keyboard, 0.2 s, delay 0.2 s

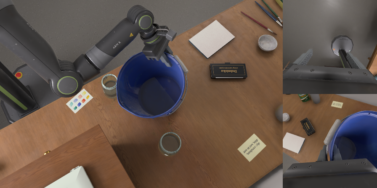R 113 828 458, 52 82 -24, -45 3 -89, 18. L -506 596 1055, 0 100 0, 53 0 -85, 110. Camera 1053, 1 93 37, 100 -1 0

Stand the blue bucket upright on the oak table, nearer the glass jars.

R> d14 f13 w10 k2 j4 x17
